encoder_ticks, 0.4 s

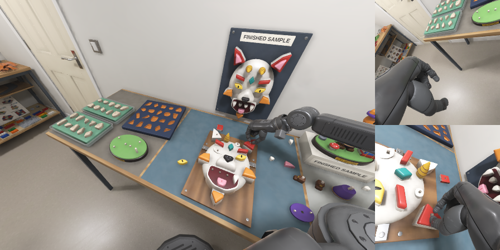R joints 75 101 -86 112 96 -40 -14, 367 -460 77, 0 0 -100, 94 35 0, 0, tips 15 35 123, 16 57 125, 7 43 73, -10 40 65, -21 39 58. L joints 86 118 -65 136 93 -67 23, 272 418 225, 0 0 -100, -100 0 0, 24, tips 15 -20 124, 15 -74 125, 6 -44 74, -10 -40 66, -21 -39 59. Torso joints 292. Base. Camera 88 -30 549, 69 -27 -68, -35 -94 1
2898,3192,1067,3319,3143,1595,1893,0,15,35,123,16,57,125,7,43,73,-10,40,65,-21,39,58,3028,3387,1313,3600,3107,1286,2304,24,15,-20,124,15,-74,125,6,-44,74,-10,-40,66,-21,-39,59,292,0,0,2048

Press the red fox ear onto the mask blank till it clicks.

2893,3190,1061,3316,3142,1604,1890,6,15,32,124,15,62,126,7,44,75,-10,40,66,-21,39,59,3028,3387,1313,3600,3107,1286,2304,24,15,-19,124,16,-74,125,6,-44,75,-10,-40,65,-21,-39,59,292,0,0,2048
